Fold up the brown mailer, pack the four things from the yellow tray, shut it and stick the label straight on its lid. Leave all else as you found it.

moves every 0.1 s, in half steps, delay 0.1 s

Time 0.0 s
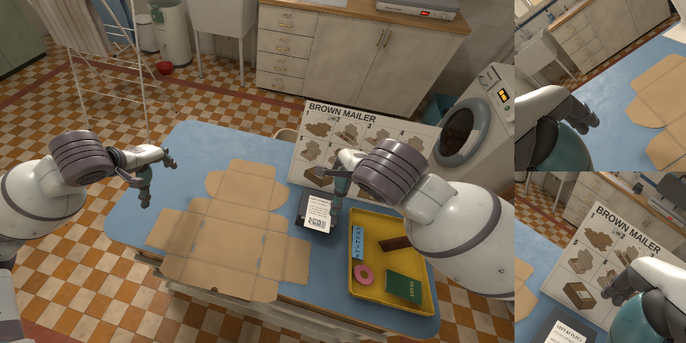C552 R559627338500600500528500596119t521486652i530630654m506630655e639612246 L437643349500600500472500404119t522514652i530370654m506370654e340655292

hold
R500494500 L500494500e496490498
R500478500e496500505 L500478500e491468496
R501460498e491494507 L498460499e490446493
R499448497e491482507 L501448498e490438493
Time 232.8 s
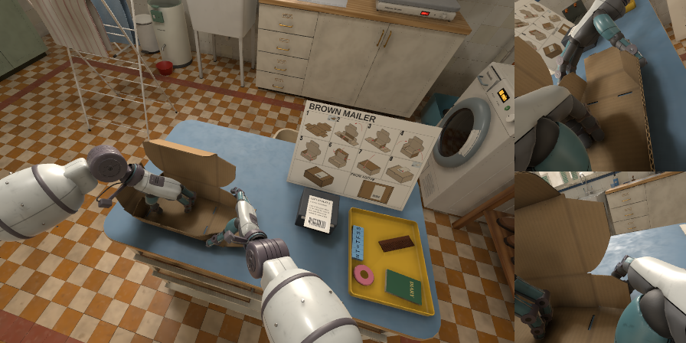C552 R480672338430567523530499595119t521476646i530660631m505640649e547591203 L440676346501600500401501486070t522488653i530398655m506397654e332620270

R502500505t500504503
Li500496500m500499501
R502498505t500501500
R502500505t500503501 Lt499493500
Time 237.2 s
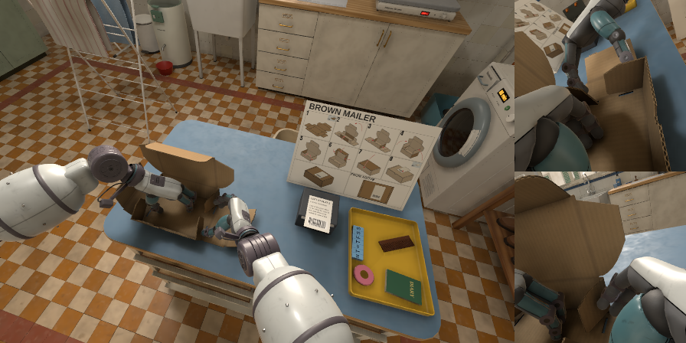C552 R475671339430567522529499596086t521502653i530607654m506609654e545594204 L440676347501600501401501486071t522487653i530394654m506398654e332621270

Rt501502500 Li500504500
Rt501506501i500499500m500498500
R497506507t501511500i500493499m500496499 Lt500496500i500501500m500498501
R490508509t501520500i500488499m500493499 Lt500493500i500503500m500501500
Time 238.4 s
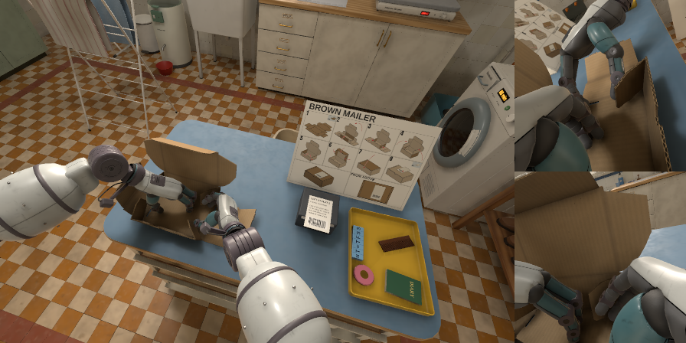C552 R466672342429567522529499596056t522523653i530597654m506600654e539601206 L441676347500600500401500486070t522487653i530395654m506399654e332620270

R492504508t500495500i500503500m500502500
Rt500496500
Rt500496500i500502500 Lt500495500
hold
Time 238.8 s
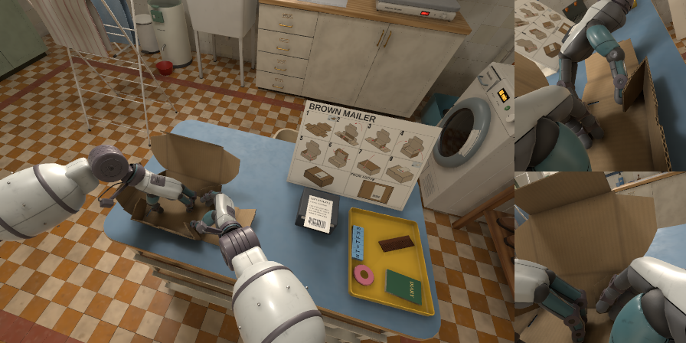C552 R464672343430567522529499596065t521517653i530602655m506602654e538603206 L441676347500600500401500486070t522487653i530395654m506399654e332620270

hold
hold
Rt500498500m500502500
hold
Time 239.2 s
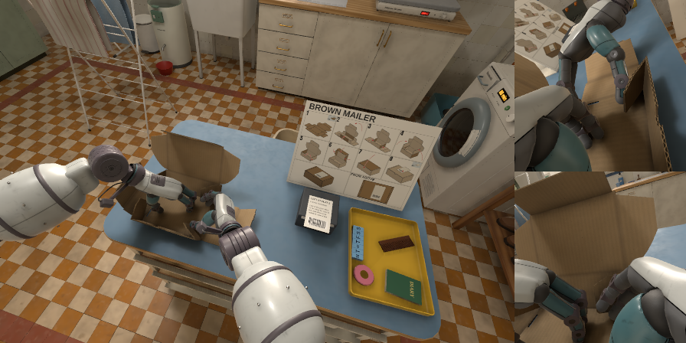C552 R464672343430567522530499596068t521515653i530603655m506602654e538603206 L441676347500600500401500486070t522487653i530395654m506399654e332620270

hold
hold
hold
hold
R500506504
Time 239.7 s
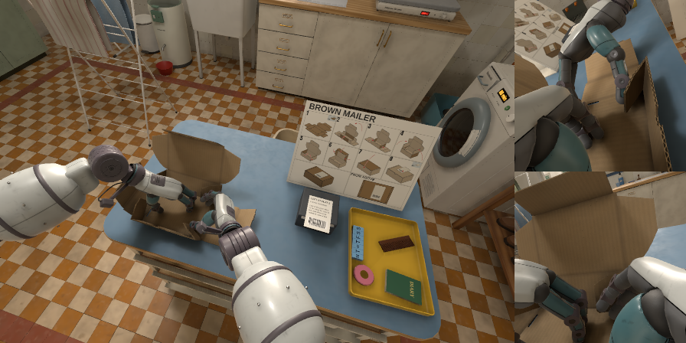C552 R464672343430567522529499596069t521514653i530603655m506603654e538603206 L441676347500600500401500486070t522487653i530395654m506399654e332620270

R499508506
hold
R500508504
hold
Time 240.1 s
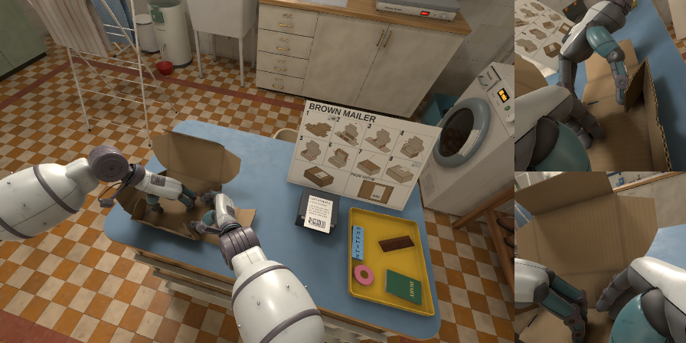C552 R464672343430567522529499596069t521514653i530603655m506604654e538603206 L441676347500600500401500486070t522487653i530395654m506399654e332620270

hold
R511504500
R525502498
R540502493e526460500
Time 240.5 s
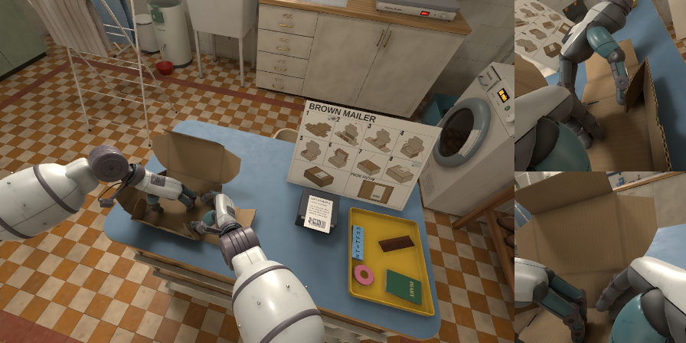C552 R464673343430567522529499596069t521514653i530603655m506604654e538602206 L441676347500600500401500486070t522487653i530395654m506399654e332620270

R547502488i500501500e530452500
R554502486e531450498
R553502488e526464491
R549502493e518486484
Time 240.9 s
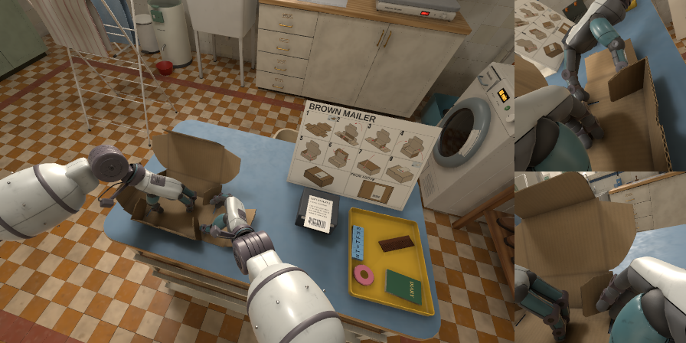C552 R473672340430567522529499596070t521513653i530603655m506604654e544594205 L441676347500600500401500486070t522487653i530395654m506399654e332620270

R538502493t500499500e511502481
R523504497e506506485
Re502502496
hold
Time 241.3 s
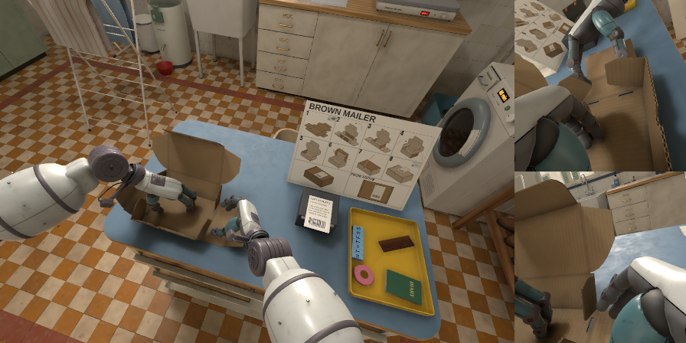C552 R482672338430567523530499596071t521513653i530604655m506604654e547593202 L441676347500600500401500486070t522487653i530395654m506399654e332620270

hold
hold
R501504503 L501504503
hold
